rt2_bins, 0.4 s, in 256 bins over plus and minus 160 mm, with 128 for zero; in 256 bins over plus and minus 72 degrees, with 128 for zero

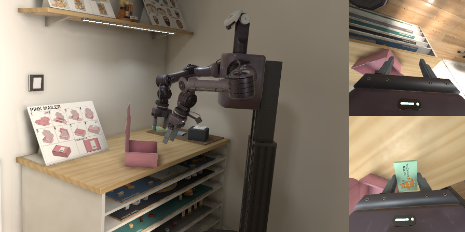R 441 -220 126, 8 1 -100, -88 -46 -8, 54. L 390 251 180, 34 -8 -94, 40 92 6, 70. Base. Camera 423 1802 569, -3 -98 -18, -100 2 7

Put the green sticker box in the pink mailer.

0 177 204 125 132 128 99 139 128 128 128 128 128 128 92 128 128 128
